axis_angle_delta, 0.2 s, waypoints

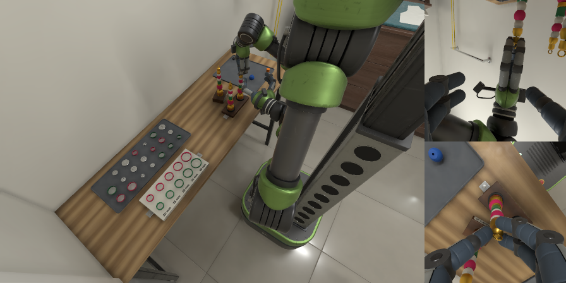R 428 -109 1008, 0 1 -100, -79 61 0, 4, tips 0 -11 145, 12 9 146, -12 10 146. L 317 -40 1054, 66 -75 0, 75 66 0, 72, tips 0 45 146, 12 -44 146, -12 -43 147. Base. Camera 29 603 1629, 38 -42 -82, -82 -57 -8

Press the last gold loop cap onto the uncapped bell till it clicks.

right position: 0.0 0.0 -0.1; rotation: -0.01 0.01 -1.00 5.7; gripper: 0.0; thumb: 0.0 0.3 -0.1; index: 0.0 -0.2 -0.1; middle: 0.0 -0.2 -0.1
left position: -0.1 -0.1 0.0; rotation: -0.10 -0.27 0.96 0.2; gripper: 7.2; thumb: 0.0 0.0 0.0; index: 0.0 0.0 0.0; middle: 0.0 0.0 0.0
base: 0.0 0.0 0.0
